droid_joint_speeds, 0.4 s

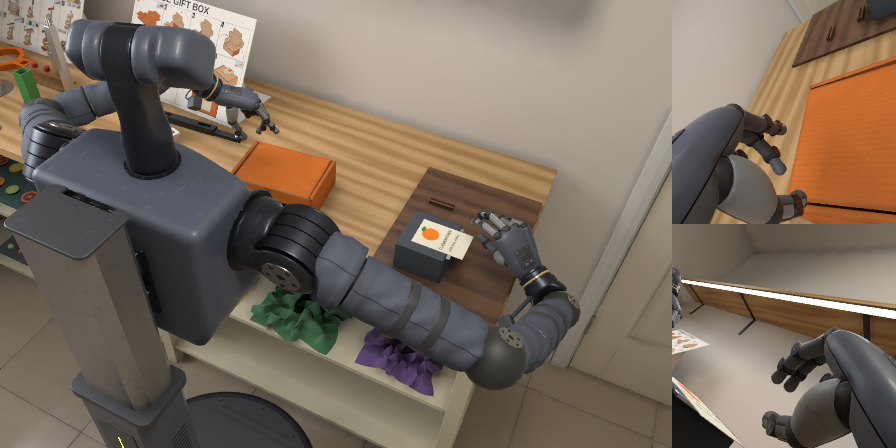R joints 11 69 -33 66 12 84 47, 480 -419 939, 59 74 -31, 2 37 93, 27, tips 15 26 125, 24 68 125, 6 68 126, -10 40 66, -22 39 60. L joints 52 55 -53 105 84 -53 -17, 549 172 936, 12 -17 -98, -56 80 -20, 43, tips 15 -23 125, 23 -102 126, 6 -60 126, -10 -40 66, -22 -39 60. Torso joints 672. Base. Camera -452 -531 1815, 65 31 -70, 45 -89 2

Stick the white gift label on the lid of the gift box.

[0.12, -0.29, -0.08, -0.48, -0.16, 0.33, -0.04, 0.72, 0.000, 0.000, 0.000, 0.000, 0.000, 0.000, 0.000, 0.000, 0.000, 0.000, 0.000, 0.000, 0.000, 0.000, 0.000, 0.00, 0.01, 0.00, 0.01, 0.00, 0.00, 0.01, 0.65, 0.000, -0.011, 0.000, 0.000, 0.000, 0.000, 0.000, 0.016, 0.000, 0.000, 0.000, 0.000, 0.000, 0.000, 0.000, 0.000, 0.000, 0.000, 0.000]
